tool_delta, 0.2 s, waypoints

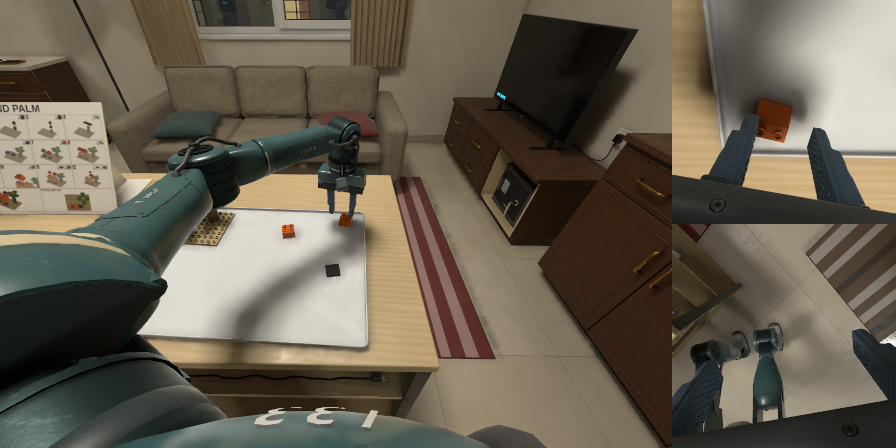R 425 222 83, 0 100 0, 86 0 -51, 110. L 15 444 567, 0 100 0, -96 0 26, 43. Base. Head 31 41. Camera 494, 0 66 75, 100 0 0

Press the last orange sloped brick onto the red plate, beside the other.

R500500500 L496491503501500504500 B500500500 E499500
